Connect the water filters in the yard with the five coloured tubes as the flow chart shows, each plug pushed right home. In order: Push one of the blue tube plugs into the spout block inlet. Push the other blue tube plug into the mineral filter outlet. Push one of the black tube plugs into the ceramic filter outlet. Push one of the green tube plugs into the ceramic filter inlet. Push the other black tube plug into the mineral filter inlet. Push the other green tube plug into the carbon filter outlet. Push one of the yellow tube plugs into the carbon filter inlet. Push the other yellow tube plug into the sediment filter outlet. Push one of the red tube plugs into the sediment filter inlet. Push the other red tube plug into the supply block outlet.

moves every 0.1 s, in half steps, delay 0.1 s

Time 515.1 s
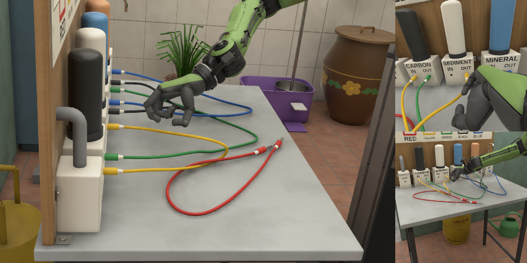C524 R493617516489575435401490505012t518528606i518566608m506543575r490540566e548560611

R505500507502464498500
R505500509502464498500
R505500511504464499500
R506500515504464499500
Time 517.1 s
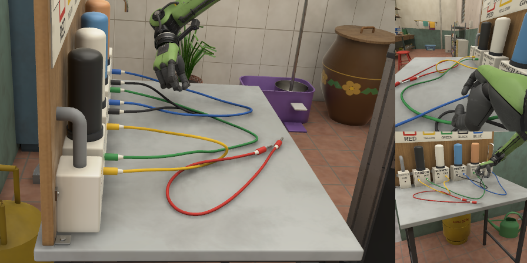C524 R501616569545583466467479408012t517528606i518566608m506543575r490540566e542541614

hold
hold
hold
hold
B499500503
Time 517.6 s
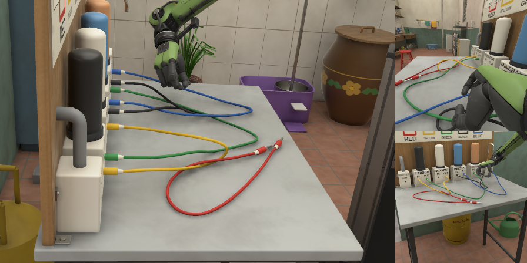C524 R501615570545583466468480407012t517528606i518566608m506543575r490540566e542541614

B497500509
B494500518
B490500527
R500500498 B487500535
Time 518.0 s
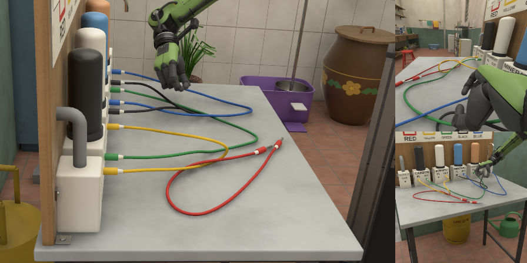C524 R501615566546583468471480407012t517528606i518566608m506543575r490540566e541541612

B485499542
R500498498 B482499549
B479499556
R503500499 B477499562
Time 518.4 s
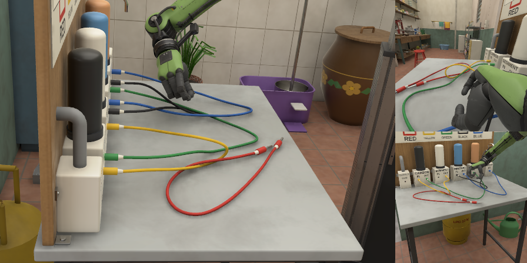C524 R506615550550583475484480403012t517528606i518566608m506543575r490540566e539540601

B476499568
B475499572
B474498576
B473498578
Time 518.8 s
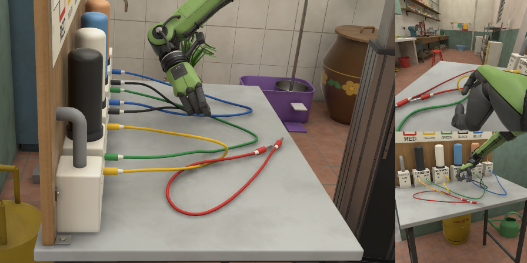C524 R518615529554583486504480402012t517528606i518566608m506543575r490540566e540540586

R501498498 B473498578
B473498577
B473498577
B474498574
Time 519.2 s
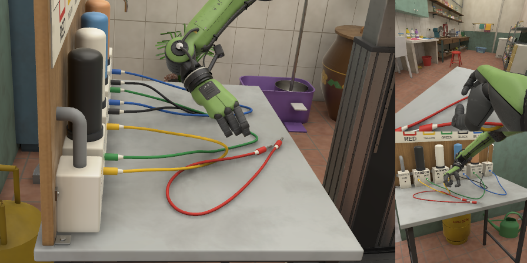C524 R537615507556583499528480406012t517528606i518566608m506543575r490540566e544540567

B476498569
B478499564
R498500501 B480499559
B482499554
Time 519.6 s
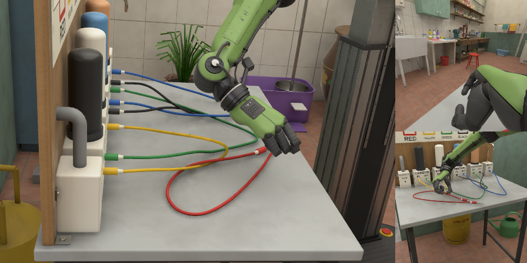C524 R558615492555583512548480414012t517528606i518566608m506543575r490540566e551540553

B485499547
B488499538
R500500500 B490499530
R498500501 B493499521
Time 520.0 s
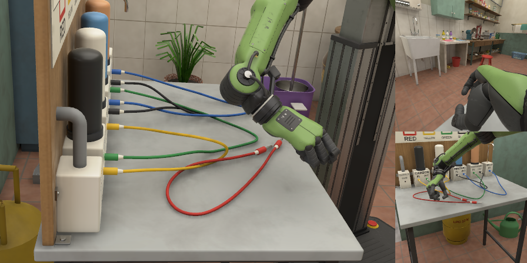C524 R573615485553583519559480422012t517528606i518566608m506543575r490540566e558540544

B497499511
R498500501
hold
hold
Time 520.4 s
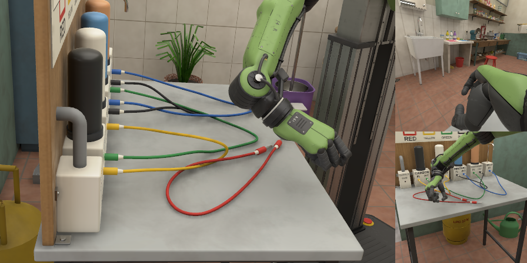C524 R576615484552583521562480424012t517528606i518566608m506543575r490540566e559540542

hold
hold
hold
hold
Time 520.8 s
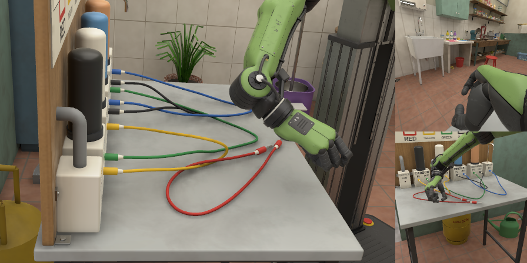C524 R576615484552583521562480424012t517528606i518566608m506543575r490540566e560540542

hold
R497500503 B500500500
R479504518501498502500
R457506536502496504500
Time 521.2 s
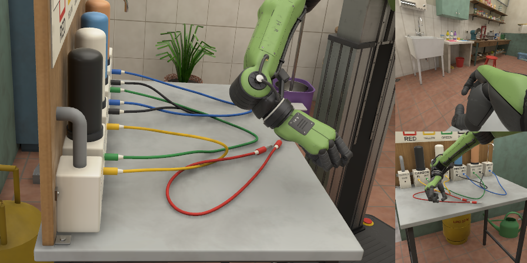C524 R576615484552583521562480424012t518528606i518566608m506543575r490540566e560541542

R442508552502494505500
R435506561503492507500
R431504563501494508500
R431500563499496507500
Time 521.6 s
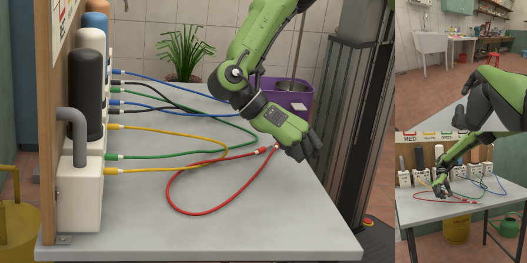C524 R563617496547585525566484427012t517528606i518566608m506543575r490540566e558541545

R435500566501494508500
R438502568503494512500
R442508567505492515500
R447516564504492518500
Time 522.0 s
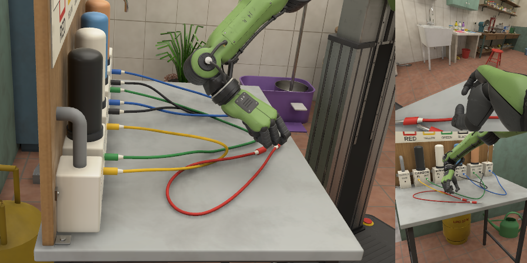C524 R548618510540588527570490429012t517528606i518566608m506543575r490540566e556542550

R464532548502496519500
R480540529498500516500
R490528513499500512500
hold
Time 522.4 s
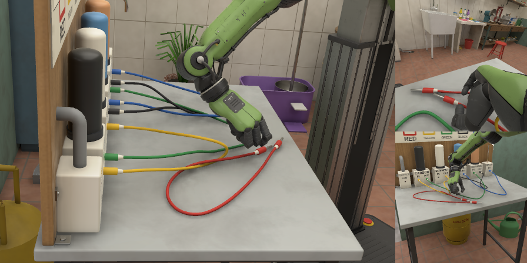C524 R540625519528592528572499431012t517528606i518566608m506543575r490540566e554541554

hold
hold
hold
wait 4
R511508500t500501500i500498499
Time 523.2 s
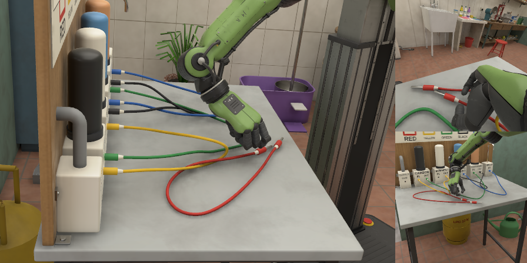C524 R540625520527592528573500431012t517528606i518566608m506543575r490540566e554541554

R519516498497498499500t500505499i500494498m500500498r500500499
R519524498496498502500t500502500i500498499m500500499r500500501
R515528500497500503500t501506498i501495498m500500498r500500498
R509526500498502505500t500499500i500500501m500500501r500500501
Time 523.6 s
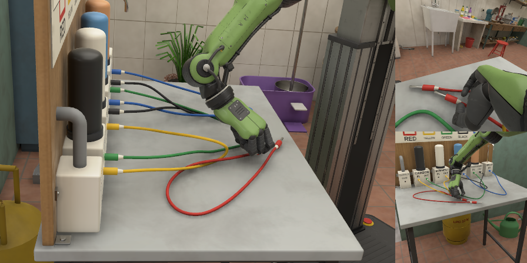C524 R544629519526593527573499432007t518531606i518563607m507543573r490540566e554541555

R503520501495502504500t500503499i500496499m500500499r500500499
Rt499498502i499502502m500500501r500500501
Rt500499501
R500502500
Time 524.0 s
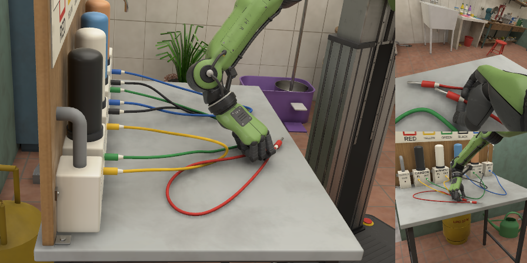C524 R544633519524594525573499431005t518532606i518561607m507543573r490540565e554542556

Ri500502500
Rt500504500i500496500
Rt500505500
hold
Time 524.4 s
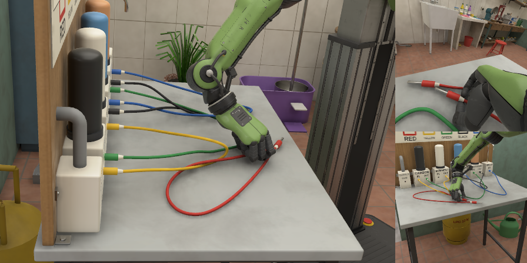C524 R544633519524594524573499431005t518533606i518561608m507543574r490540566e554542556

Ri501495500
Ri501495500
Rt500501500i501494499
Rt500497500i501494499
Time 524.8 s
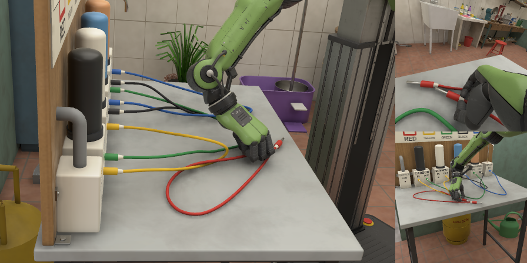C524 R544633519524594524573499431000t518536606i519558609m507543574r490540566e554542556

Ri500496499
Rt501505497i501494496m500500499r500500499
Rt501513494i502489493m500500497r500500497
R498500501t502518491i503485490
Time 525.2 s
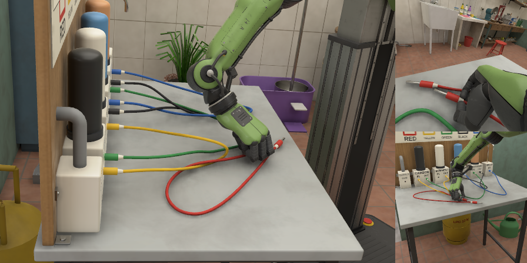C524 R544633519524594524573499431000t518535606i519555607m507543573r490541565e554542556

R498492501504500498500m500500497r500500497
R498480501504498494500m500500497r500500497
R500466500504496489500t502513492i503487492m500500497
R502456499505496487500t501509495i502490495m500500497r500500497
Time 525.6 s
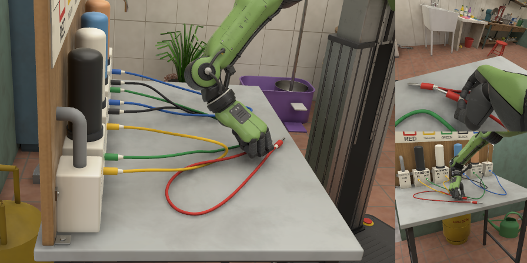C524 R544630519527593526573498432000t518538606i519555607m507543569r490541561e554542555

R502450499507496486500t500506497i501493497m500500497r500501497
R502448499507496486500m500500497
R501448502506496484500t501508496i501491495m500500497r500501498
R502452504505496487500t501510495i502489494r500501498
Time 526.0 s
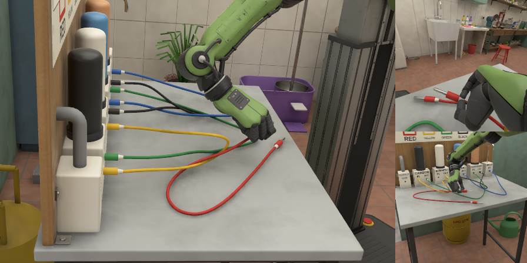C524 R544619519535588531575493434000t518537606i519555608m507544565r490541558e555541553

R502472504503496492500t501512494i502488493m500501498
R503490501t501511494i501489493
R503498501502500499500t501508496i499492496r499501499
Rm500501499
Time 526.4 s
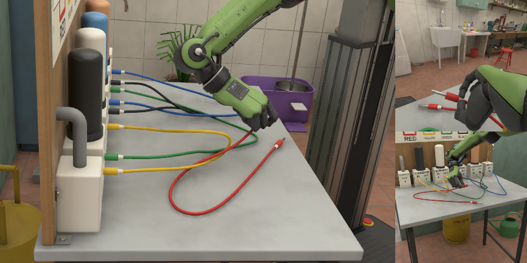C524 R545614519539586534576491435000t517537606i521554608m507544563r490542556e555541552

hold
hold
R525486493508494492500
R553478488515490485500
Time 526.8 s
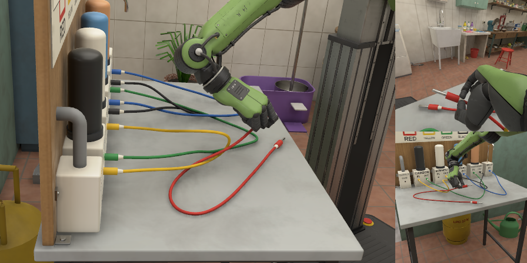C524 R545614519540585535576491435000t517537606i520554608m507545562r489543556e555541552

R571490487516490482500
R576510493514494483500
R572524499510498487500
R560528502505500491500t501510495i501491494
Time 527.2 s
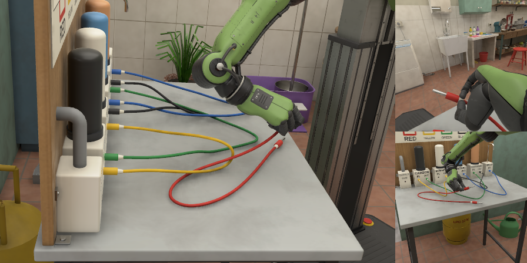C524 R561613518547575547579488439000t517537606i519554608m507545562r489543556e556538548

R534518503t502511494i502489493
R511506500t502513493i502488492
Rt502512494i502489493
Rt502508495i502492495
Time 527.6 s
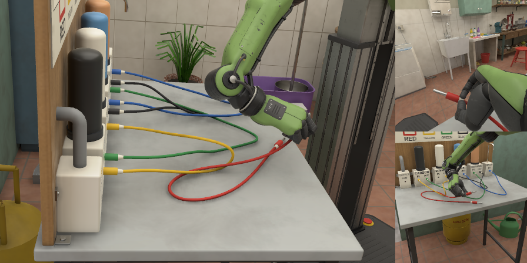C524 R567616518549573548578487439000t517537606i519554608m507545562r489543556e556539548

Rt502508496
hold
B501500499
B504500493
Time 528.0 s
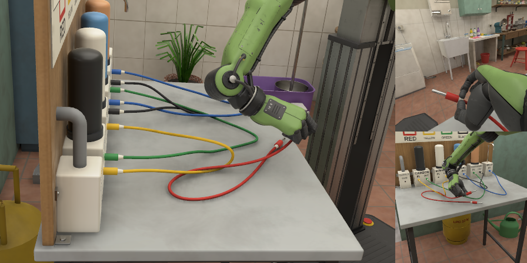C524 R567616518549573548578487439000t517537606i520554608m507545562r489543556e556539548

B508500484
B513500475
R500500500 B518499466
B522499458
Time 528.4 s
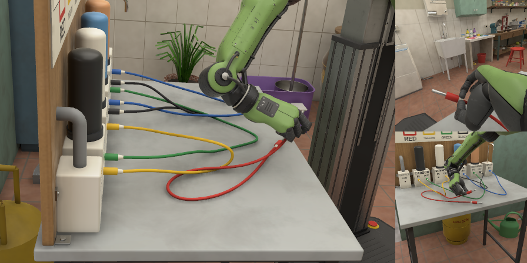C524 R563616520552573545574487435000t517537606i520554608m507545562r489543556e555539550

R498500501 B526499451
B530499444
R500500500502502499500 B533498436
R500500500 B536498430
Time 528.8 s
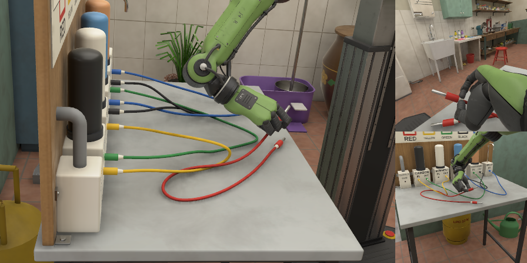C524 R554616526558573536563487423000t517537606i520554608m507545562r489543556e551539556

B538497426
B539497423
R500500500 B541497421
B542497421
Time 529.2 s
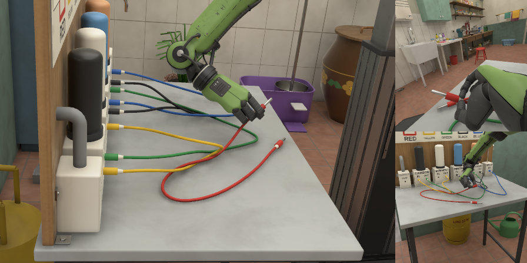C524 R543616537566572521543487411000t517537607i520554608m507545562r489543556e547539568

B542497419
B541497420
B540497422
B538497426
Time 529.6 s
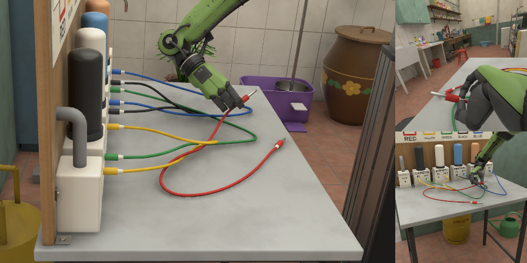C524 R534616551569572505520487403000t517537607i520554608m507545562r489543556e545539579

B536497430
B533497436
B530498442
B527498450
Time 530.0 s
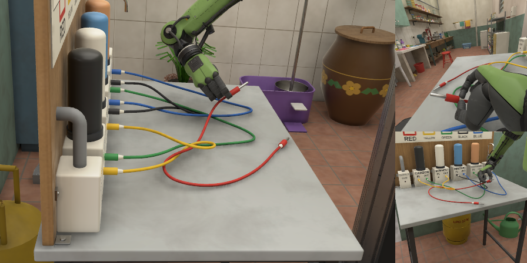C524 R530616565568572490499487401000t517537607i520554608m507545562r489543556e547539591

B523498457
B518499465
R500498500 B513499474
B509499481
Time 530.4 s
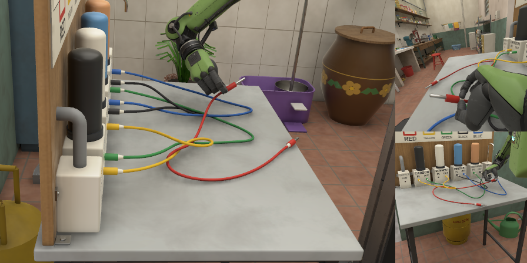C524 R528616572567572482487487402000t516537607i520554608m507545562r489543556e549539597

R500500498 B505499489
hold
Rt502509495
Rt502511494i500490494
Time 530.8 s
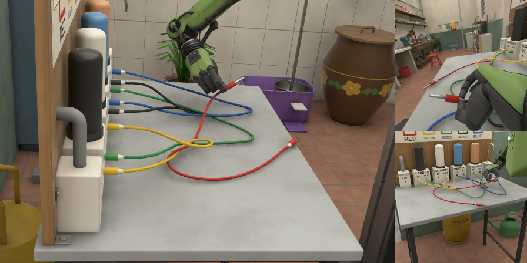C524 R528616573566572480485487402000t516537607i520554608m507545562r489543556e549539598

Rt503513493i501488493
Rt502510495i499491495
Rt503508496i498492496
Ri501492495
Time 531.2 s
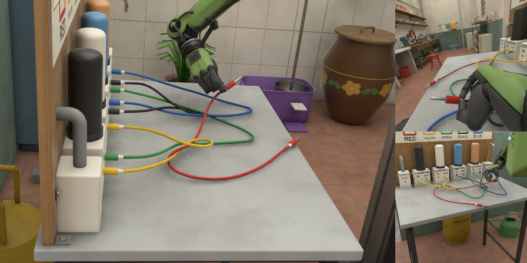C524 R528616574566572480485487402000t514537606i519554608m507545562r489543556e549539598

hold
Rt504509495i501491495
B500500500
hold
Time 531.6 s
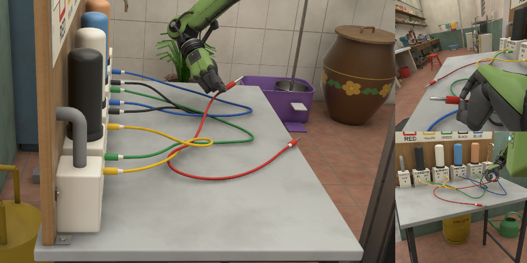C524 R528616574566572480485487402000t514537607i519554608m507545562r489543556e549539598

R497496494498502500500
R483484472494506495500t504510495
R469472449491510493500t504509495
R459470429491514491500
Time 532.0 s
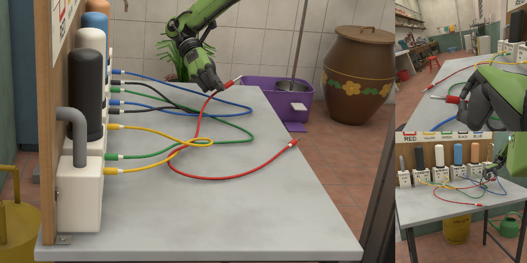C524 R525614570567570476481485403000t514537607i519554608m507545562r489543556e549540598

R454474419495518491500
R455480415501520492500
R457484413505522490500t504510495
R457490411507524493500t504512494i502489494
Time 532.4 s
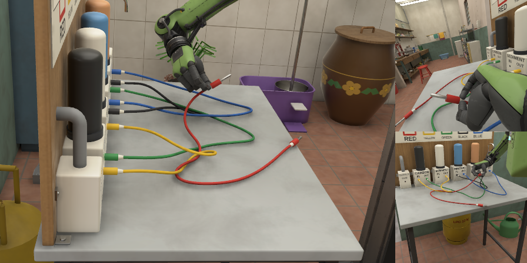C524 R516608552568565466468484407000t514537606i519553608m507545562r489543556e546541594

R459496409507526495500t505514493i503488492
R461502409508528497500t505515492i503487491
R461504409508532499500t505517490i503485490
R461508409506534501500t505518489i504484489
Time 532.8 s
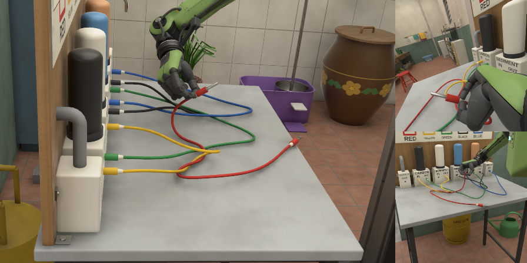C524 R507607532563565457450492414000t515537607i519553608m507545562r489543556e544539590

R465510410504538502500
R467514410504540504500
R467514412501544508500
R471512416499546510500
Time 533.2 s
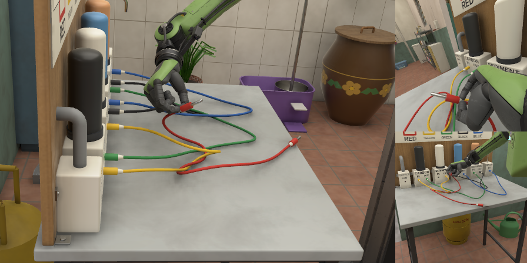C524 R499609512548567443428493431000t515537607i519553608m507545562r489543556e543539588

R474510425497546512500
R477508433497548512500
R482506440497548512500
R487504448499548510500
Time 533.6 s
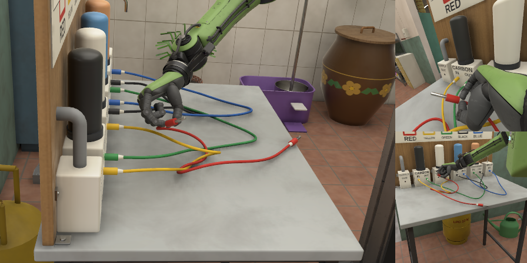C524 R492610496521568430410486459000t515537607i519553608m507545562r489543556e545546588

R490502457499548506500
R492500465500548504500
R495498471502550500500t505516491i503486491
R500498480505550494500t505514492i503488492
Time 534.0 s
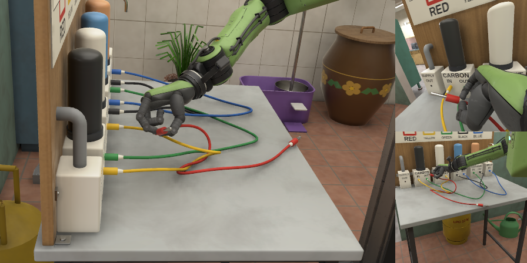C524 R489610487492568427402482494000t515537607i519553608m507545562r489543556e550559586

R501500488505552490500t505516491i503486491
R500502496506554485500t505518489i503485489
R502504504504554480500i504484489
R501506514504554478500
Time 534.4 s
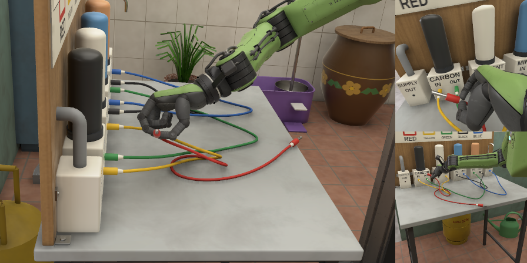C524 R489611486472572437406491532000t515537607i519553608m507545562r489543556e555573577

R498508522503552476500
R495512526500552478500
R495514530500554478500
R494514534502554478500
